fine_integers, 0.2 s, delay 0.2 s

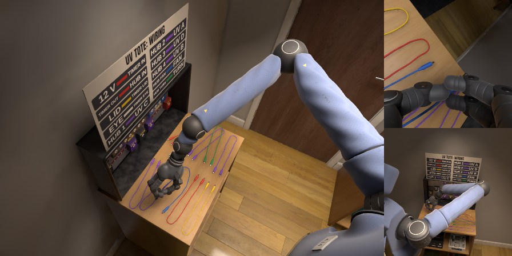R 666 102 104, -7 51 -86, 41 80 44, 0, tips 0 -10 159, 15 3 159, -15 7 160. Base. Camera 311 341 1132, 41 -45 -79, -68 -73 7
66648,10174,10399,-5810,-28049,-7441,0,0,-953,15851,1517,350,15908,-1517,726,16003,0,0,0

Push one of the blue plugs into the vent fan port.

68219,10598,11764,2783,-29774,-10582,0,0,-641,15636,1517,238,15868,-1517,410,15879,3,-1,-2
